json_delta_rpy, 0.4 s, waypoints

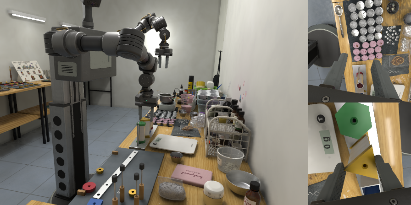R 439 -64 119, 0 1 -100, -99 -12 0, 49. L 399 351 370, 0 0 -100, 98 -18 0, 40. Base. Camera 803 -1037 461, -31 92 -24, 95 32 4

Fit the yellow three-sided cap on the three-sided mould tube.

{"right": {"position": {"x": 0.1, "y": 0.0, "z": 0.1}, "grip": 0.58}, "left": {"position": {"x": 0.1, "y": -0.1, "z": 0.0}}}
